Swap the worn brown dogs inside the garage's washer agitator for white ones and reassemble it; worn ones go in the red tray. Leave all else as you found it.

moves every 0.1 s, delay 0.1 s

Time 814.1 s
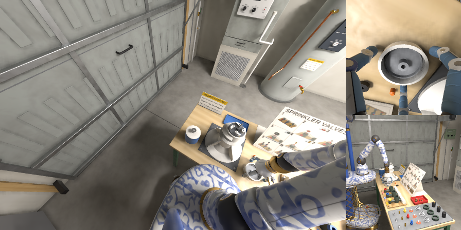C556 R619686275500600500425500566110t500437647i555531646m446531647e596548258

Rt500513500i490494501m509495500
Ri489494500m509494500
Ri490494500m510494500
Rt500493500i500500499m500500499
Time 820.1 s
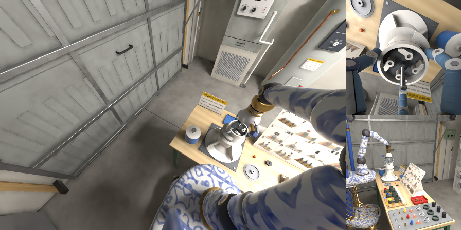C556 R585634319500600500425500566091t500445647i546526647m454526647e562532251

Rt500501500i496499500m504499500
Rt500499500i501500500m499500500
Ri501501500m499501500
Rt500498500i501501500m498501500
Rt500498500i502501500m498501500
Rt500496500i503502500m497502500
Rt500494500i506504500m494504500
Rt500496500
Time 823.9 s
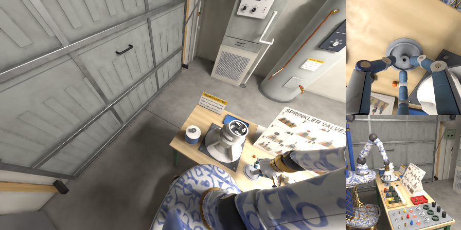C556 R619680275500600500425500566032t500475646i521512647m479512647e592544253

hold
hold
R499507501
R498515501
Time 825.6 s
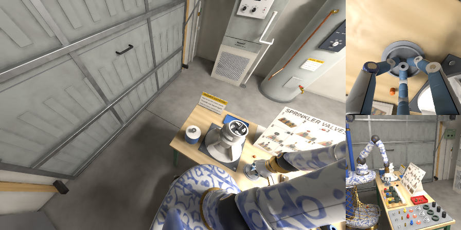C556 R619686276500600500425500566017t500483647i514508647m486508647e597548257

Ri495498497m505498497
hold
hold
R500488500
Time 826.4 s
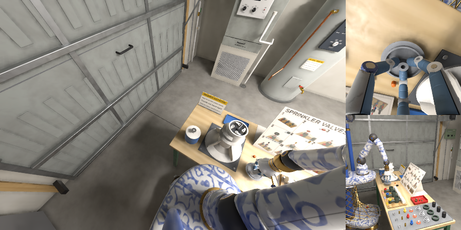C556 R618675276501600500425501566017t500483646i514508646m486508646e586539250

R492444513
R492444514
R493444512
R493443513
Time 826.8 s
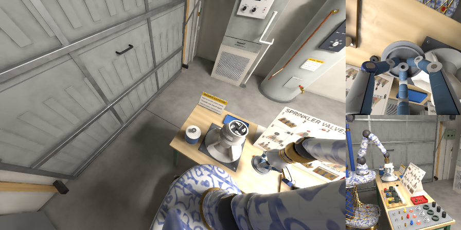C556 R615655280501600500425501566017t500483646i514508646m486508646e572533245

R491444515
R489445516
R487446519
R484449523
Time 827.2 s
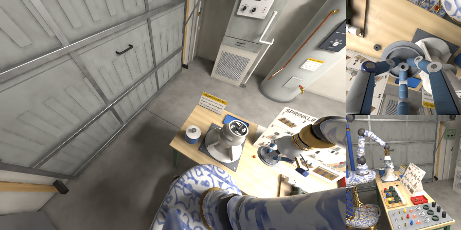C556 R612631286501600500425500566017t500483646i514508646m486508646e557530241

R481452527
R476459532
R471468536m505496498
R467482541
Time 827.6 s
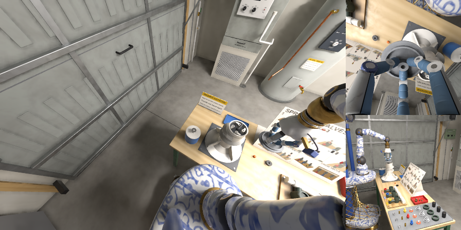C556 R602610298501600500425500566017t500483646i514508646m486508646e550530239

R465495543
R468509539
R473517533
R483520520
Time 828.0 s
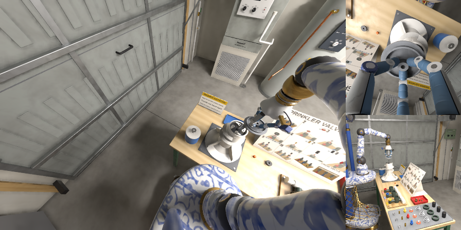C556 R588610314501600499425501566017t500483646i514508646m485508647e555530244

R492517509
R497510502
hold
hold
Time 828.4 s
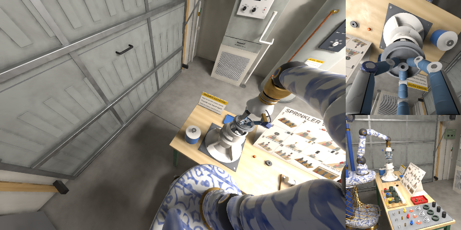C556 R585616318500600500425500566017t500483646i514508646m485508647e557530246

hold
R500500500
R500501500
R500502500
R500504499
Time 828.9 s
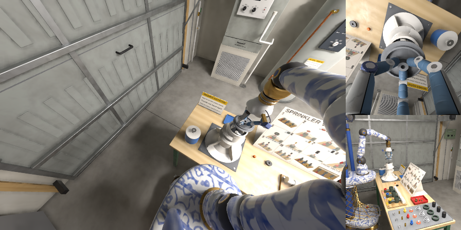C556 R585616318500600500425500566017t500483646i514508646m485508647e557530246

R500505499
R500505500
R500505500
R500505500
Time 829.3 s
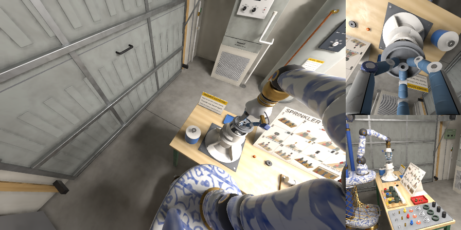C556 R585618318500600500425500566017t500483646i514508646m485508647e557531246

R500505500i496497498m506497497
R500506500
R500506500
R500505500
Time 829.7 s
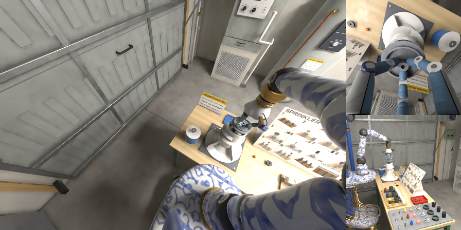C556 R585620318500600500425500566017t500483646i514508646m486508646e558531247

R500504500
hold
hold
hold
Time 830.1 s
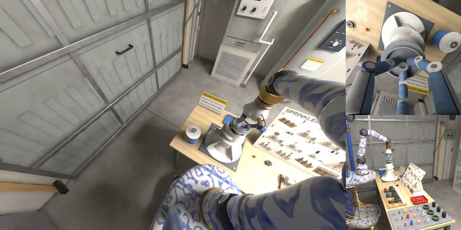C556 R585622318500600500425500566017t500483646i515508646m486508646e558531247

R500506500
R500512500
R500514500
R499512500t500503499i497499499m504498498
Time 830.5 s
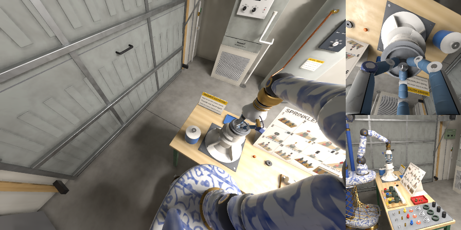C556 R585626318500600500425500566017t500483646i515508646m486508646e560531248

R499507500t500501500i499499500m501499500
Rt500499500i501500500m499500500
Rt500499500i501501500m499501500
Rt500498500i502501500m498501500
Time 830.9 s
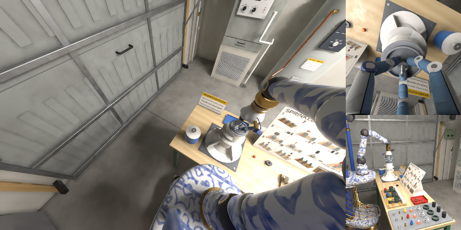C556 R585628318500600500425500566019t500482646i516508647m485508647e560531249

Rt500497500i502501500m498501500
Rt500495500i504503500m495503500
hold
hold
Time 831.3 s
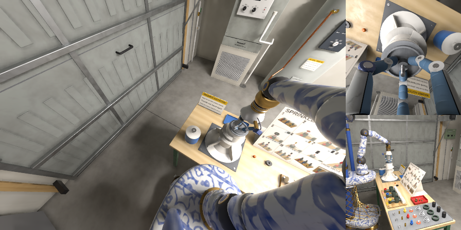C556 R585628318500600500425500566028t500477646i519510647m481511647e560531249

hold
Ri501501500
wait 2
R500488500
R500476500
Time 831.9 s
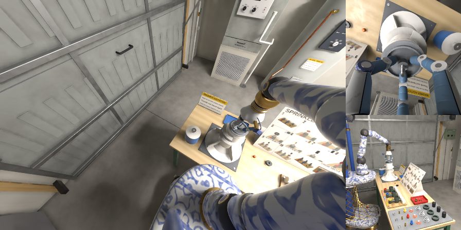C556 R585626318500600500425500566031t500476646i521512647m479512647e560531248

R500470500
R497470500t500497500i503502500m497502500
R485473503t500496500i504502500m496502500
R470477506
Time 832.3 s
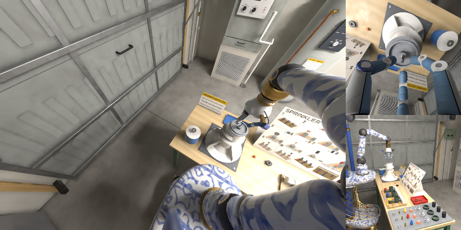C556 R582614319500600500425500566036t500474646i522513647m478513647e555530245

R456487509i502501500m498501500
R449498511
R448513512
R450525512
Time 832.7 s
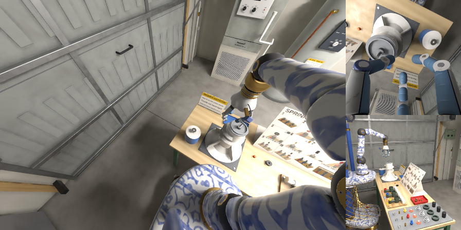C556 R563613323501600500425501566039t500472646i524514647m476514647e552530245

R454535511
R459541510
R464546510501501501500e518508528
R467548509
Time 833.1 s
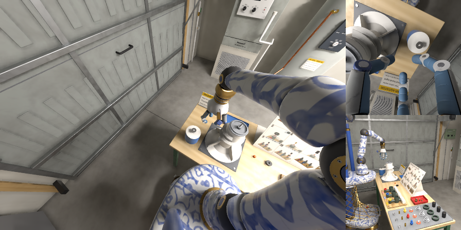C556 R545629327501600499425501567040t500472646i524514647m476514647e557532255

R470549509501500501500
R472550508
R481546506
R489537503
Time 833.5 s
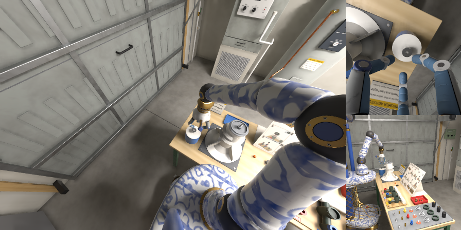C556 R535649330501600500425501566040t500472646i524514647m476514647e562538270

R496521501
hold
hold
R500500499
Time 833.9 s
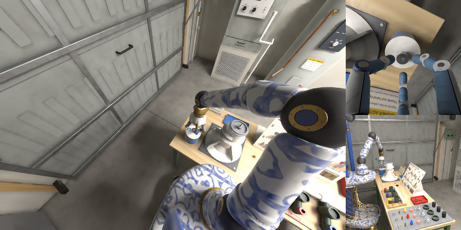C556 R533654330500600500425500566040t500472646i524514647m476514647e562540274

R500501500
R501507500
R502512499
R501514499
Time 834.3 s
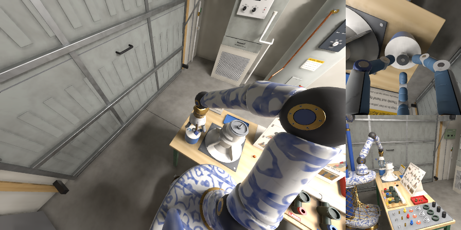C556 R534656330500600500425500567040t500472646i524514647m476514647e562541275

R500512500
R500507500500500501500
hold
hold
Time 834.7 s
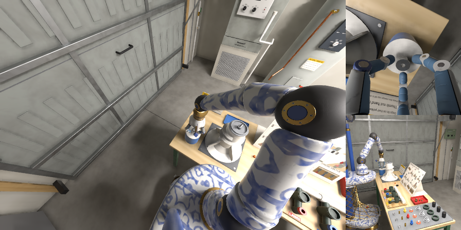C556 R534660330500600500425500566040t500472646i524514647m476514647e563542278

R500500500t500502500i497499500m503499500
Rt500508500i493496500m508496500
Rt500511500i489494500m511494500
Rt500511500i489494500m511494500
Rt500502499i496498498m504498498
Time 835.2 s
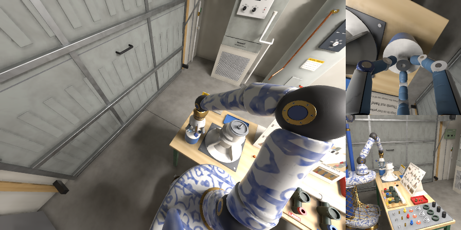C556 R534660330500600500425500566025t500480647i518511647m482511648e563542278

Rt500504497i493496495m508495495
hold
Ri494497497m507496496
hold
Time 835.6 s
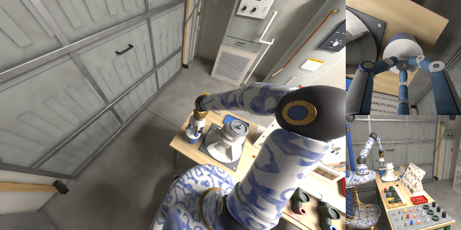C556 R534660330500600500425500566024t500480646i517509646m482510647e563542278

hold
R501488500
R503476500
R510464497
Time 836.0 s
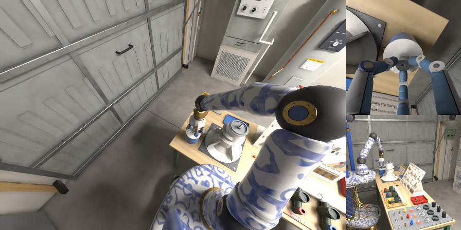C556 R534657330500600500425500566024t500480646i518510646m482510646e563540274

R519457495
R525454493
R528454493
R530454493499500499500
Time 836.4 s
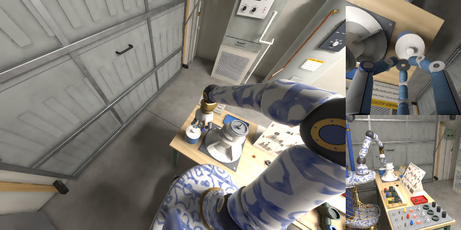C556 R540642328499600501425499567024t500480646i518510646m482510646e561535263

R532455492
R534457491
R535459491
R539462491
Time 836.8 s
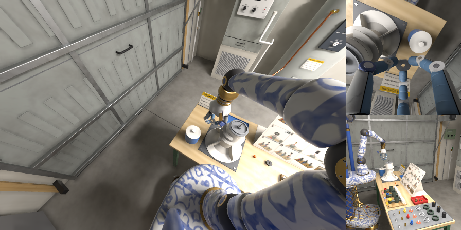C556 R555621325500600500425499566024t500480646i518510646m482510646e554530247

R543468490
R547479489
R549491489
R544506490
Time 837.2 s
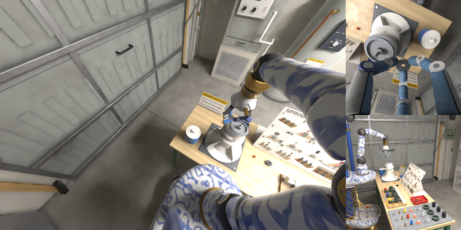C556 R573610321499600500425499566024t500480646i518510646m482510646e553530244

R534518493
R520521496
R507519498
R500511499
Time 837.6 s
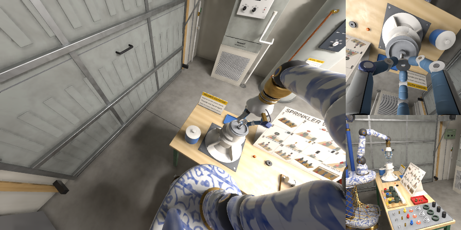C556 R585616318499600500425500566024t500480646i518510646m482510646e557531246

hold
Ri494498498m506495497
hold
hold
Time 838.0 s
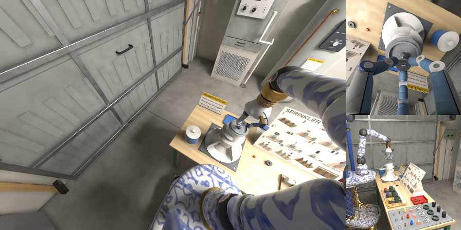C556 R585618318500600500425500567024t500480646i517510646m482510646e557531246

R501500501
R501501501
R501503501
R500505500
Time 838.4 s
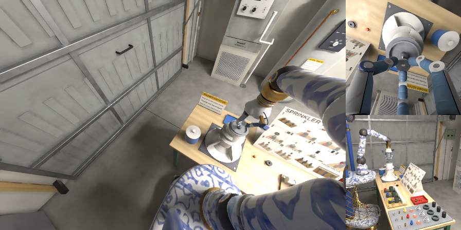C556 R585619318500600500425500567024t500480646i517510646m482509646e558531247

R500506500
R500505499
R500499500
R500496500
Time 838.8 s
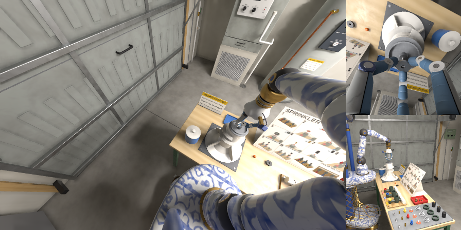C556 R585621318500600500425500567021t500480646i514509645m483509646e558531247

Rt500505499i497498499m505496498
Rt500502500i498498499m504499499
Ri498498499
Rt500501500m503500500
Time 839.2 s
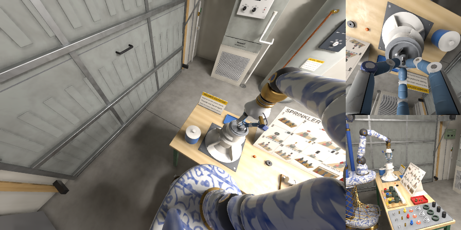C556 R585619318500600500425500567011t500485645i511507644m489506644e558531247

Rt500502500i498499500
Rt500499502i502501503m497502503
R500502500t500501502i502501503m498501503
R500503500t500500501i501500501m500500501
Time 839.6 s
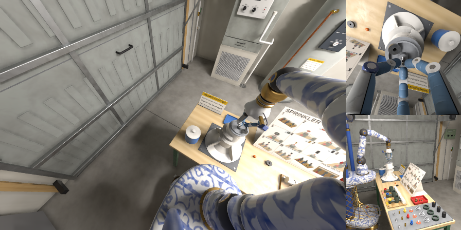C556 R585620318500600500425500567010t500485646i511506645m490506645e558531247

R500504500t500500501i501500501m499501501
R500503500t500501499i498499499m501499499
Rt500504498i494497497m505497497
Rt500501500i499500500m500499500
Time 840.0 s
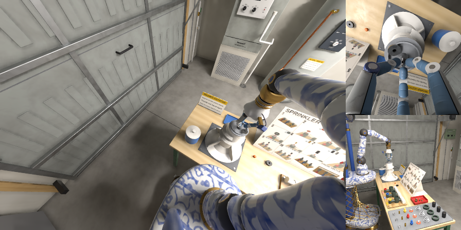C556 R585621318500600500425500567009t500487646i511506645m490506645e559531247

Rt500503499i497498498m503498498
Rt500502499i496498498m503498499
R500501500t500499501i502501502m498502502
R500506500m497502502
R500510499t500497502i503502502m496503502
R500511500t500499501m498501501
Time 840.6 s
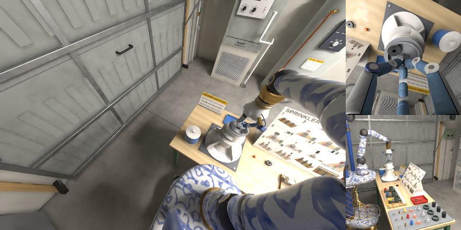C556 R585623318500600500425500567009t500487646i512507647m490506646e559531248

R500508500t500496500i503502499m496502500
R500505500t500491500i507504500m492504500
Rt500484500i514508500m488507500
Rt500484499i515509500
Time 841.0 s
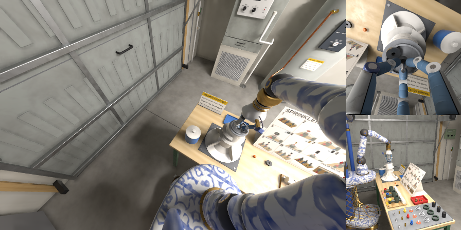C556 R585625318500600500425500566016t500483647i513508646m486508646e560531248

Rt500492500i508505500
Ri502501500
hold
hold
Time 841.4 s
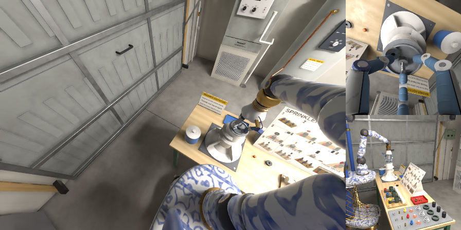C556 R585626318500600500425500567040t500472646i525514646m476514647e560531248

hold
R501494499499501499500t500502500i498499500m502499500
R502489497498503498500t500503499i496498498m505497498
R504492493496508496500t500506498i493496497m508495497
R506498490493512494500t500505498m507496497
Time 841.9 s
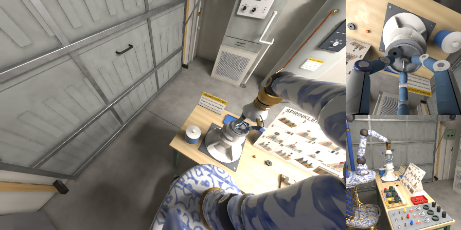C556 R586623317503600497429504570033t500474646i521512645m480512645e559531248

R507502491492513493500t500499501i501501501m499500501
R506503492493511494500t500501500i499499500m501499500
R503502495496506496500t500498502i504502503m495503503
R501501497t500499501
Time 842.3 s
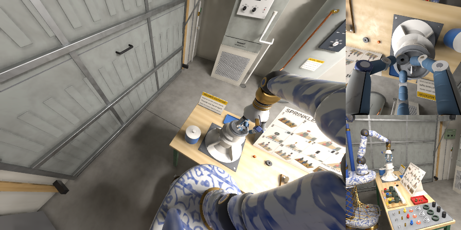C556 R588624313510599487441516579029t500476646i520511645m481510645e560531250

Rm496503501
hold
Rm499500500
R500502500
R500504500
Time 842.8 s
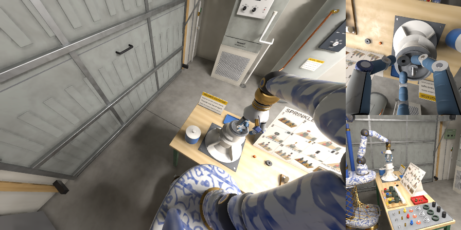C556 R588624313510599487441517579035t500475647i522513647m478513647e561531250

R501505500
R501505499
R501505499
R500505499
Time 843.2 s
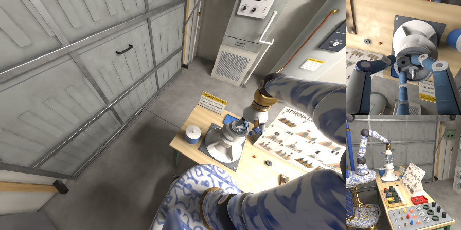C556 R589626313510599487441517579035t500474647i522513647m477513647e561532250

R500505499
R500504499
R500500500
Rm501501500
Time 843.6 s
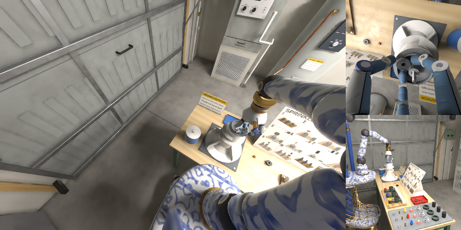C556 R589627313510599487441517579035t500474647i522513646m477512647e562532250

hold
hold
hold
hold
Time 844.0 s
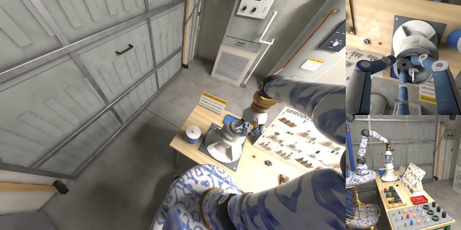C556 R589627313510599487441517579035t500474647i522513647m478513647e561532250

Ri500501500
Rt500503500i497498500m503498500
Rt500505500i495497500m504497500
Rt500505500m504497500
Rt500505500i495497500m505497500
